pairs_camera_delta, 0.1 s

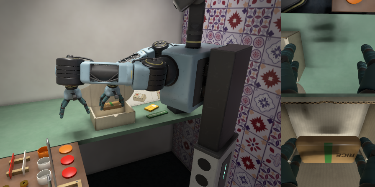R -168 64 1169, -12 81 58, -91 14 -38, 108, tips 19 -61 131, 19 63 131, -19 61 131, -19 -61 131. L -340 96 1041, -2 93 38, -91 14 -39, 112, tips 19 66 131, 19 -66 132, -19 -66 131, -19 67 131. Base. Camera 607, 1 -93 -37

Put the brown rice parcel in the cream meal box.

R: position x=-1 y=+36 z=+15 grip=-15 thumb thumb_x=+0 thumb_y=+14 thumb_z=+3 index index_x=+0 index_y=-20 index_z=+4 middle middle_x=+0 middle_y=-19 middle_z=+4 ring ring_x=+0 ring_y=+17 ring_z=+3 | L: position x=+0 y=+0 z=+0 rotation rx=-0.1 ry=+0.0 rz=+0.0 grip=-1 index index_x=+0 index_y=+0 index_z=+0 middle middle_x=+0 middle_y=+0 middle_z=+0 ring ring_x=+0 ring_y=+0 ring_z=+0 | base forward=+0 left=+0 turn_left=+0.0
